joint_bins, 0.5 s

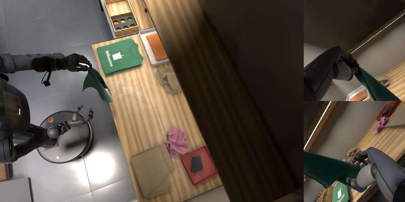R joints -28 -4 -13 136 8 -26 76, 432 -72 1033, 62 78 -5, 77 -62 -12, 45, tips 15 17 124, 21 76 125, 4 77 125, -13 77 121, -27 79 109. L joints 55 12 -36 131 1 -95 36, 539 47 1278, 71 -14 -69, -68 13 -72, 0, tips 16 -47 121, 22 -57 126, 4 -55 125, -12 -51 122, -28 -52 109. Torso joints 757. Base. Camera 648 -468 2136, 17 28 -95, 94 -32 7

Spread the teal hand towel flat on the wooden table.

141 150 111 133 77 109 193 119 128 128 128 128 128 128 128 128 128 128 128 128 128 128 128 134 130 121 123 129 130 136 0 128 128 128 128 128 128 128 128 128 128 128 128 128 128 128 128 128 128 128
